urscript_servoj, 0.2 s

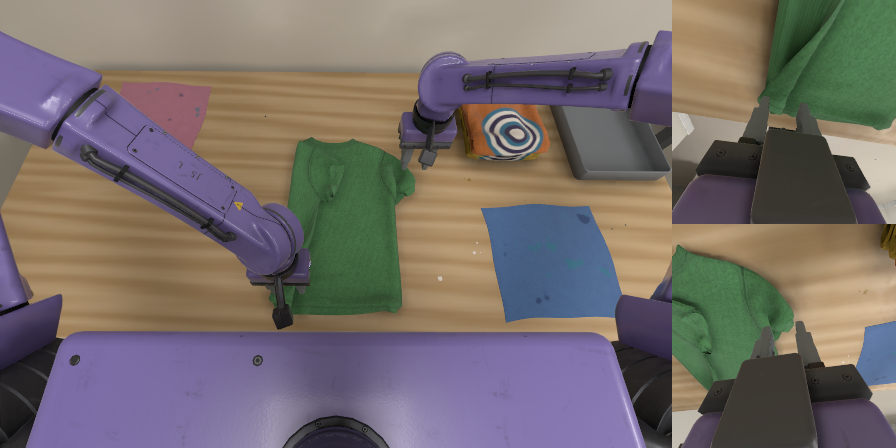R joints 111 34 50 98 -55 -72 74, 509 -167 85, 0 0 -100, -1 -100 0, 33. L joints 121 19 43 140 -78 -52 122, 248 91 59, -6 0 -100, 0 -100 0, 40. Torso joints 742. Base. Head 0 66. Camera 109 0 654, 41 0 -91, 0 -100 0
servoj([1.9395, 0.5931, 0.8658, 1.7157, -0.9547, -1.2501, 1.2969]) # right
rq_move(165) # right
servoj([2.1107, 0.3298, 0.7584, 2.4504, -1.3632, -0.9084, 2.1333]) # left
rq_move(146) # left
set_torso([0.742])
set_base([0.000, 0.000, 0.0000])
set_head([0.0015, 1.1529])

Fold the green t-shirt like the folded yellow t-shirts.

servoj([1.9349, 0.5932, 0.8624, 1.7183, -0.9642, -1.2412, 1.2976]) # right
servoj([2.1253, 0.3045, 0.8391, 2.4124, -1.2333, -0.9502, 2.1018]) # left
set_torso([0.741])
set_base([0.000, 0.000, -0.0001])
set_head([0.0022, 1.1509])
